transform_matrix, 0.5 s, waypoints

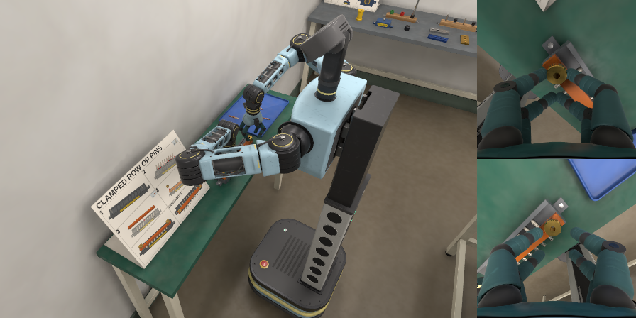R 376 -113 89, 0 0 -100, -59 -80 0, 36, tips 19 -26 131, 19 26 131, -19 26 131, -19 -26 131. L 362 102 62, 0 0 -100, 82 -57 0, 22, tips 19 19 131, 19 -19 131, -19 -6 127, -19 6 127. Base. Camera -191 911 1134, 37 -59 -72, -85 -53 1
right matrix: 0.805 -0.594 0.000 0.376 -0.594 -0.805 0.001 -0.113 -0.001 -0.001 -1.000 0.089; gripper: 0.036; thumb: 0.019 -0.026 0.131; index: 0.019 0.026 0.131; middle: -0.019 0.026 0.131; ring: -0.019 -0.026 0.131
left matrix: 0.568 0.823 -0.001 0.362 0.823 -0.568 0.002 0.102 0.001 -0.002 -1.000 0.062; gripper: 0.022; thumb: 0.019 0.019 0.131; index: 0.019 -0.019 0.131; middle: -0.019 -0.006 0.127; ring: -0.019 0.006 0.127
base: 0.000 0.000 0.000

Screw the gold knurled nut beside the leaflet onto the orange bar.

right matrix: 0.824 -0.567 0.002 0.376 -0.567 -0.824 -0.002 -0.108 0.003 0.001 -1.000 0.087; ring: -0.019 -0.026 0.130
left matrix: 0.826 0.564 -0.001 0.357 0.564 -0.826 0.003 0.107 0.000 -0.003 -1.000 0.061; gripper: 0.007; thumb: 0.019 0.006 0.126; index: 0.019 0.002 0.122; middle: -0.019 0.001 0.123; ring: -0.019 -0.001 0.123
